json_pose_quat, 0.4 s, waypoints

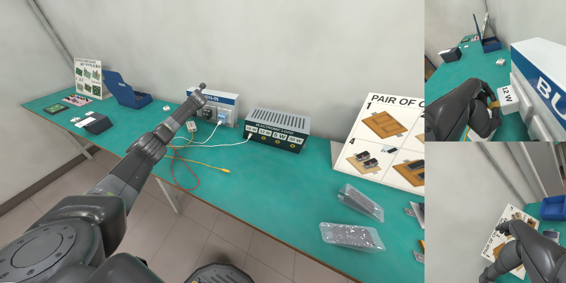R 538 -289 432, 86 45 -24, 41 -89 -18, 96, tips 15 -12 123, 21 106 124, 4 106 125, -13 107 122, -28 104 102. L 688 512 58, 43 10 -90, 12 -99 -5, 4, tips 16 -33 106, 19 -60 109, 7 -45 63, -10 -43 56, -22 -42 51. Base. Head 28 37. Camera 128 41 506, 63 38 -68, 47 -88 -6
{"right": {"position": [0.538, -0.289, 0.432], "rotation": [0.203, -0.780, -0.113, -0.582], "gripper": 0.096, "thumb": [0.015, -0.012, 0.123], "index": [0.021, 0.106, 0.124], "middle": [0.004, 0.106, 0.125], "ring": [-0.013, 0.107, 0.122], "little": [-0.028, 0.104, 0.102]}, "left": {"position": [0.688, 0.512, 0.058], "rotation": [0.039, -0.973, -0.052, -0.221], "gripper": 0.004, "thumb": [0.016, -0.033, 0.106], "index": [0.019, -0.060, 0.109], "middle": [0.007, -0.045, 0.063], "ring": [-0.010, -0.043, 0.056], "little": [-0.022, -0.042, 0.051]}, "base": [0.000, 0.000, 0.000], "head": [0.495, 0.641]}

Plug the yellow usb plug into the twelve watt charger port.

{"right": {"position": [0.537, -0.289, 0.432]}, "left": {"position": [0.694, 0.508, 0.059], "rotation": [0.015, -0.974, -0.058, -0.218], "gripper": 0.000, "thumb": [0.021, -0.050, 0.098], "index": [0.022, -0.041, 0.096], "ring": [-0.010, -0.043, 0.055], "little": [-0.021, -0.041, 0.051]}, "base": [0.000, 0.000, 0.001]}
